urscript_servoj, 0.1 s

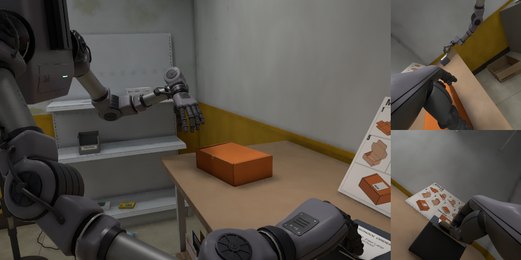R joints 26 29 42 -52 51 70, 656 -420 96, 68 35 -64, 57 30 77, 0, tips 15 41 123, 21 52 125, 5 52 125, -11 49 122, -28 49 110. L joints 8 45 104 -92 83 122, 411 255 154, 6 -16 -98, -30 94 -17, 96, tips 15 12 123, 26 -104 125, 5 -106 125, -16 -106 122, -40 -102 103. Torso joints 482. Base. Camera 435 -883 387, 1 98 -21, 100 -2 -5
servoj([0.4534, 0.5145, 0.7285, -0.9075, 0.8926, 1.2220]) # right
rq_move(255) # right
set_thumb([0.015, 0.041, 0.123]) # right
set_index([0.021, 0.052, 0.125]) # right
set_middle([0.005, 0.052, 0.125]) # right
set_ring([-0.011, 0.049, 0.122]) # right
set_little([-0.028, 0.049, 0.110]) # right
servoj([0.1339, 0.7819, 1.8127, -1.6136, 1.4430, 2.1267]) # left
rq_move(0) # left
set_thumb([0.015, 0.012, 0.123]) # left
set_index([0.026, -0.104, 0.125]) # left
set_middle([0.005, -0.106, 0.125]) # left
set_ring([-0.016, -0.106, 0.122]) # left
set_little([-0.040, -0.102, 0.103]) # left
set_torso([0.482])
set_base([0.000, 0.000, 0.0000])

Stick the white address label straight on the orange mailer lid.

servoj([0.4660, 0.5201, 0.7753, -0.9515, 0.8634, 1.2916]) # right
set_thumb([0.017, 0.059, 0.116]) # right
set_index([0.020, 0.042, 0.121]) # right
set_middle([0.005, 0.047, 0.122]) # right
set_ring([-0.011, 0.046, 0.120]) # right
servoj([0.1349, 0.7819, 1.8118, -1.6137, 1.4436, 2.1263]) # left
set_index([0.026, -0.105, 0.125]) # left
set_little([-0.039, -0.102, 0.103]) # left
set_base([0.000, 0.000, -0.0003])
